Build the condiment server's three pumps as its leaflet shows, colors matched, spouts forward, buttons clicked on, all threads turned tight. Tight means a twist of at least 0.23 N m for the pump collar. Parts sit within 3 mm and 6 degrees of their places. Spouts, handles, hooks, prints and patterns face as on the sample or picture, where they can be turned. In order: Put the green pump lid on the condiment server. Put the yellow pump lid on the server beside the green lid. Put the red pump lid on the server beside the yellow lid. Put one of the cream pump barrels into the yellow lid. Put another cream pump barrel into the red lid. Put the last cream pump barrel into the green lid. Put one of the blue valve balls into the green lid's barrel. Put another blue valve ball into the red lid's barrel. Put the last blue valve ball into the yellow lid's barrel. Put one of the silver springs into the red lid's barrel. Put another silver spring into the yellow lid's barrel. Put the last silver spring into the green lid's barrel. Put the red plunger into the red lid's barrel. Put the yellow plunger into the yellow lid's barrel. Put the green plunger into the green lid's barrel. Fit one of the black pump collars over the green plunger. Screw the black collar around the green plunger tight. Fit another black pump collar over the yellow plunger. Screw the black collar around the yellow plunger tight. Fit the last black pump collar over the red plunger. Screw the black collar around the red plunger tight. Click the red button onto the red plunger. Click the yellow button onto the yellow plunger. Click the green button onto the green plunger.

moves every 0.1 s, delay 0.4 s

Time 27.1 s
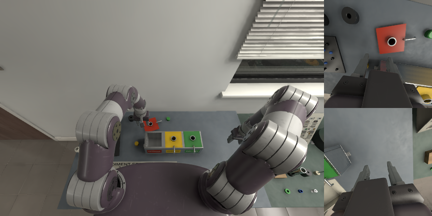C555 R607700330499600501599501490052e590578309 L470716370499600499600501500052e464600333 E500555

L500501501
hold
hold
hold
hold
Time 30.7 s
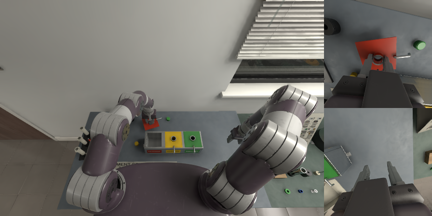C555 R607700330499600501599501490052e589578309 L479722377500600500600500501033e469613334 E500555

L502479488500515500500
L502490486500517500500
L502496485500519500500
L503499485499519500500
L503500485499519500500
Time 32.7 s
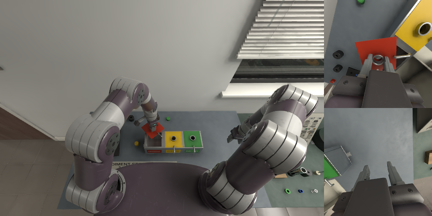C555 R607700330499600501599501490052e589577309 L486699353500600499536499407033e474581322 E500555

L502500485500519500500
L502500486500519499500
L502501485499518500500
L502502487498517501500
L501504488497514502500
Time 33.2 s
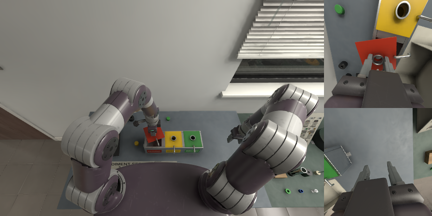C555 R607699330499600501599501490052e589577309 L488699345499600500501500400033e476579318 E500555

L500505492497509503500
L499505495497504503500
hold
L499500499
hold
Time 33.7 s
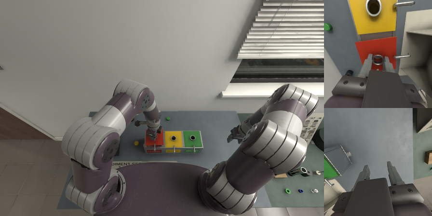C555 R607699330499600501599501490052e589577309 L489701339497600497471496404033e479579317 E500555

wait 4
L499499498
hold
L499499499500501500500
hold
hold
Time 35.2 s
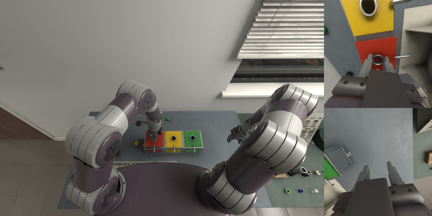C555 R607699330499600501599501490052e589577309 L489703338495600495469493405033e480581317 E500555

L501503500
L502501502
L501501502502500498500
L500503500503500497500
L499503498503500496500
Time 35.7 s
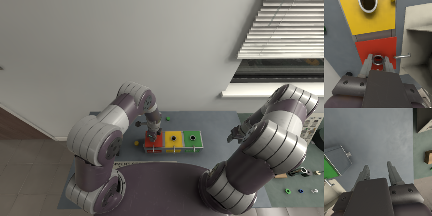C555 R607699330499600501599501490052e589577309 L488705338495600495469493405033e480583318 E500555

L498503497503500497500
hold
hold
hold
L498501498500500500519
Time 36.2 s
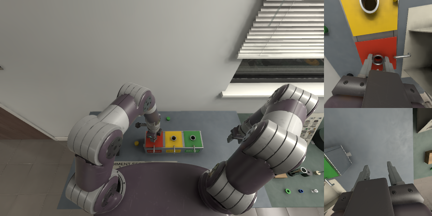C555 R607699330499600501599501490052e590577310 L489707339499600498469498405033e479584319 E500555

hold
hold
hold
hold
L500495499
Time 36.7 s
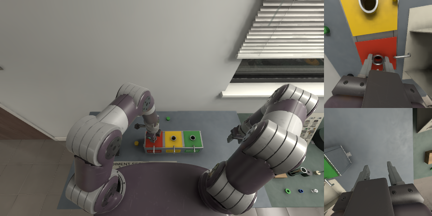C555 R607699330499600501599501490052e589577310 L488708339500600500469500405045e479584318 E500555

L499489499
L494485498500499500500
L488482498500496500488
L475485496500492500500
L461490493500487500500
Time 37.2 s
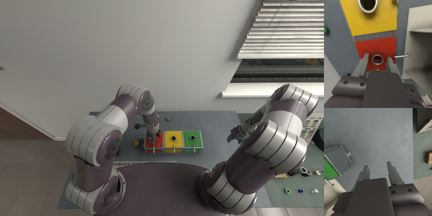C555 R607699330499600501599501490052e589577309 L488707338500600500469500405052e479584318 E500555

L451495491499484500500
L447497491499482500500
L446498491500482500500
L446498490500482500500
L446498491500482501500
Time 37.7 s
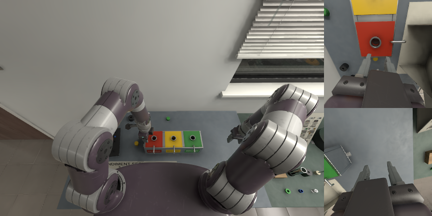C555 R606699330499600501599501490052e589577310 L475700337500600500483500401040e471577317 E500555

L446499491500481501500
L446499491500481501500
L446499491500482501500
L445499491500482501500
L445499491500482501500
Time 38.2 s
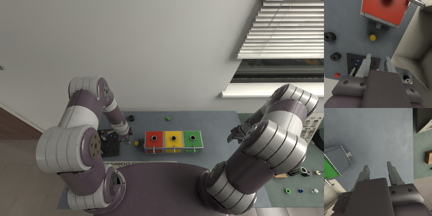C555 R607699330499600501599501490052e590577310 L447699332501600500516500401040e450574316 E500555

L445498491500482501500
L445498491500481501500
L446499491499481501500
L446499491499482501500
L446499491500482501500
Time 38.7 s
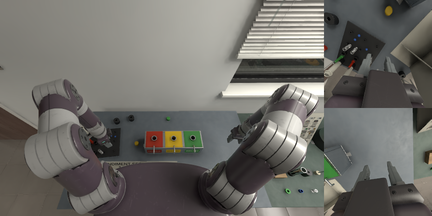C555 R607699330499600501599501490052e590577310 L419699328501600500548500412040e429574312 E500555

L446499491500482501500
L450500492499483501500
L456502493499485501500
L467505495500489501500
L480507496500493501500
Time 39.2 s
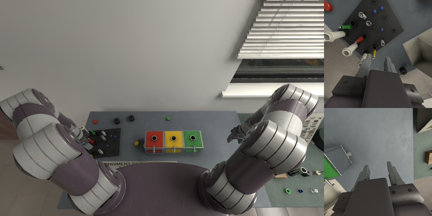C555 R607699330499600501599501490052e590577310 L390698324501600500575499433040e412577304 E500555

L491505498
hold
hold
hold
hold
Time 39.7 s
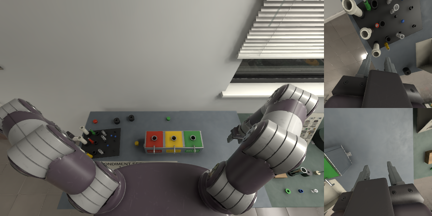C555 R607699330499600501599501490052e590577310 L373701321501600500587499450040e401583300 E500555

hold
L501499499
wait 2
L500502499
L499506499
L498512500
L498515500
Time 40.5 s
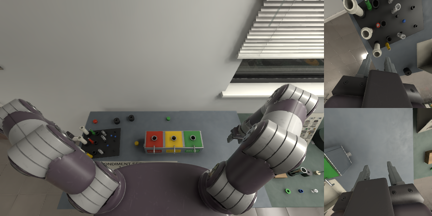C555 R607699330499600501599501490052e590577310 L373701321500600500587500450040e401583300 E500555

L499513499
L500508499
hold
L501500499
L500499499500500500479
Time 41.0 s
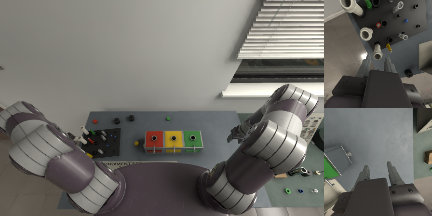C555 R607699330499600501599501490052e590577310 L372705321500600500587499450040e400588301 E500555

hold
hold
hold
hold
hold
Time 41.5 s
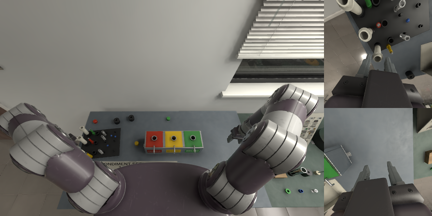C555 R607699330499600501599501490052e590577310 L372708321500600500587499450035e399589301 E500555

L500493499
L500486499
L501475499
L502466499
L506459500500499500500
L512456500
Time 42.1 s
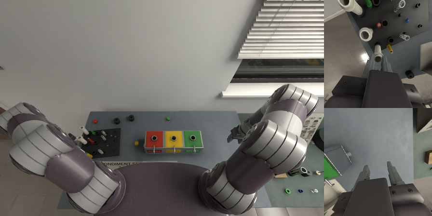C555 R607699330499600501599501490052e590577310 L372706321500600500587499450023e399589301 E500555

L526461502500497500500
L540469503500496499500
L550479504500495499500
L554487505500495499500
L556491505500494499500
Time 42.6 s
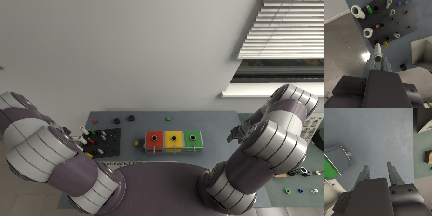C555 R607699330499600501599501490052e590577310 L375687322499600500587501451023e405573298 E500555

L557492505500494499500
L557493505500494499500
L556493505500495499500
L556493504500495498500
L556492504500494498500
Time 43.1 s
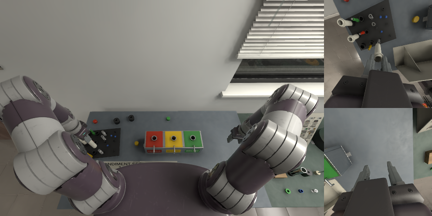C555 R607699330499600501599501490052e590577310 L402678325499600500592501460023e422560298 E500555

L556492505500494499500
L556493505500494499500
L556493505500494498500
L556493505500494498500
L555493505500494499500
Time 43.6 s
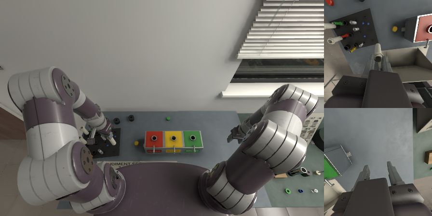C555 R607699330499600501599501490052e590577310 L432674328499600500595501470023e440554300 E500555

L555492505500494499500
L556492505500495498500
L556493505500495498500
L555493506500494499500
L556492506500494499500
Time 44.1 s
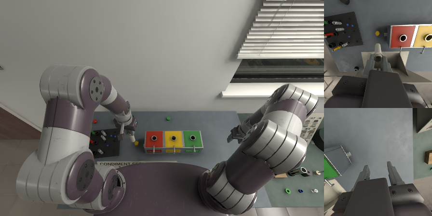C555 R607699330499600501599501490052e589577310 L462670332499600500598501480023e456552299 E500555

L556492505500494499500
L556493505500494499500
L554498505500494498500
L551505505500495498500
L541515504501496499500
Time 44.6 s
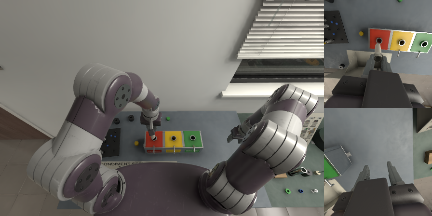C555 R607699330499600501599501490052e589577310 L491666335499600500600501491023e471552299 E500555

L528524503501497499500
L514523501
L504517499
L500509499
hold
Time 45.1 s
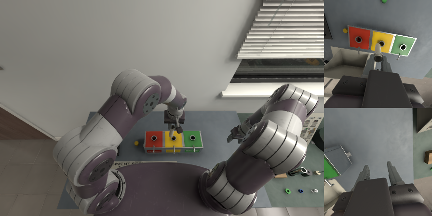C555 R606699330499600501599501490052e589577310 L517670338499600500600501500023e486559302 E500555

hold
hold
hold
hold
L498499499
hold
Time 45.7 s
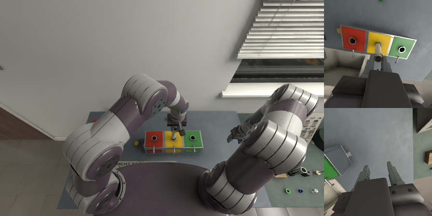C555 R606699330499600501599501490052e589577310 L519676338500600500600500500023e490564305 E500555

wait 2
L500500498
L501502497
L501503497
L500504498
L499504499
L499504499
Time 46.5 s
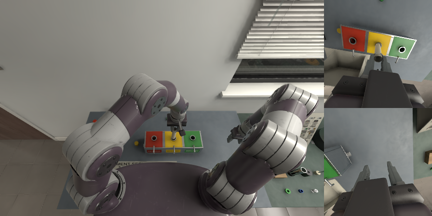C555 R606699330499600501599501490052e589577310 L519676338500600500600500501023e490565305 E500555

L499503499
L499502499
L499500499
hold
hold
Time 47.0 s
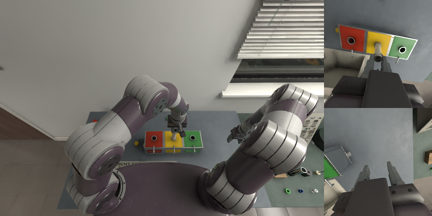C555 R606699330499600501599501490052e589577310 L520679338500600500600500500023e491566306 E500555

L499503499
L499509499
L499518499
L498525499
L498529499
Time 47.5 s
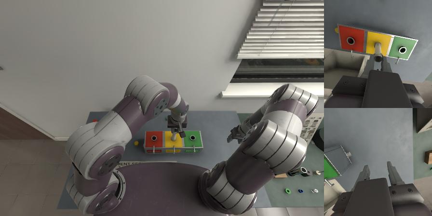C555 R606699330499600501599501490052e589577310 L520679338500600500600500500023e491567306 E500555

L499530499
L499530499
L498528499
L498520499
L499512499500500500517
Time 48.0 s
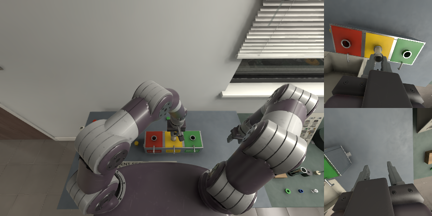C555 R606699330499600501599501490052e589577310 L520692338500600500600500500023e494574309 E500555

L499505499
hold
hold
hold
hold
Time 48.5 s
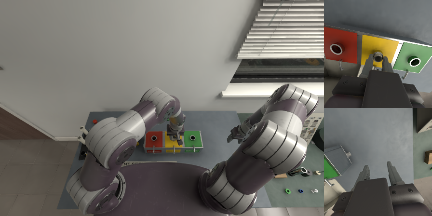C555 R606699330499600501599501490052e589577309 L519703338500600500600500500028e497584312 E500555

L499493499
L497487499
L488485499
L475486499
L460490499
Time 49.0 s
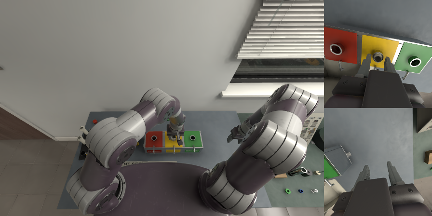C555 R606699330499600501599501490052e589577310 L519703338500600500600500500040e497585313 E500555

L449495499
L444498500
L442499499
L443500499
L443500499
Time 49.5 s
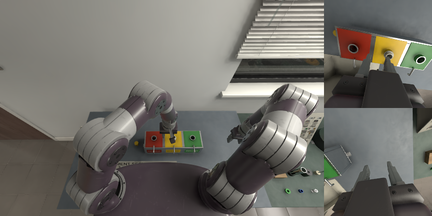C555 R606699330499600501599501490052e589577310 L510697338500600500600500500040e490577313 E500555

L442500499
L442500499
L442500499500500500500
L443500499
L443500499
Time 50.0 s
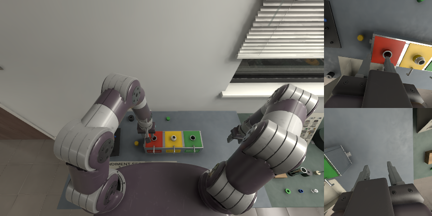C555 R607699330499600501599501490052e589577309 L477697338500600500600500500040e472573317 E500555

L442500500
L442500500
L443501499
L442500500
L442500500
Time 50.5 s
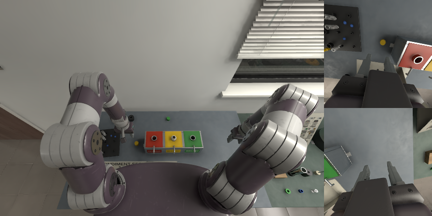C555 R607699330499600501599501490052e590577309 L447697338501600500600499500040e450572319 E500555

L442500500
L442500499
L443500500
L443500500
L442501500
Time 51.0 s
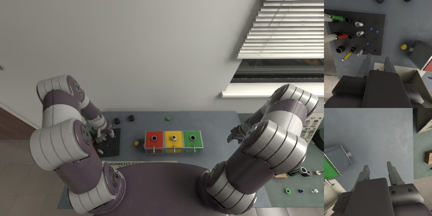C555 R607699330499600501599501490052e590577309 L417697339501600500600499500040e429574316 E500555

L443501500
L448502500
L455504500
L468506499
L482507499
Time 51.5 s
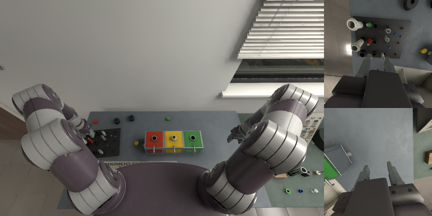C555 R607699330499600501599501490052e590577310 L387698339501600500600499500040e412580312 E500555

L493505499
hold
L500499500
hold
hold
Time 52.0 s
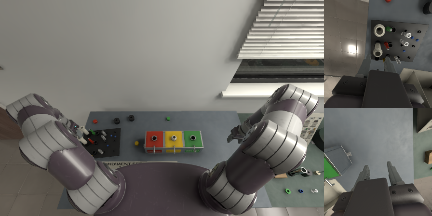C555 R607699330499600501599501490052e590577310 L370701339501600500600499500040e402588309 E500555

L500502499
L501506499
L501511499
L501514499
L501513499
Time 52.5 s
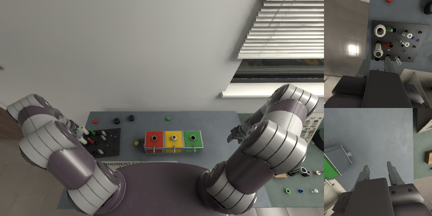C555 R607699330499600501599501490052e590577310 L370701339500600500600500500040e401589309 E500555

L500508499
L500503499
hold
hold
L501499499500500500479
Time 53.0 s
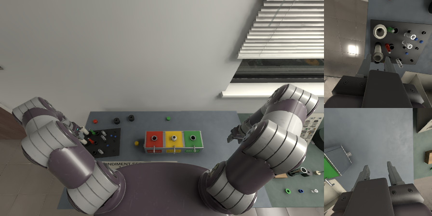C555 R607699330499600501599501490052e590577309 L370707339500600500600500500040e401594310 E500555

hold
hold
hold
hold
hold
hold
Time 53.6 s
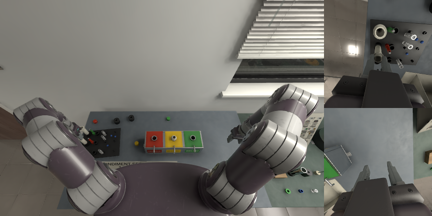C555 R607699330499600501599501490052e590577310 L370708339500600500600500500023e401594311 E500555

hold
hold
L501499499
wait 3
L500493499
L500486499
L500475499
L501466499
L501458499
L502453499
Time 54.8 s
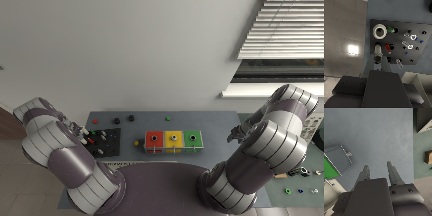C555 R607699330499600501599501490052e590577309 L370707339500600500600500500023e401594310 E500555

L506451499
L513450499
L527459499
L540470499
L550484499500500499500
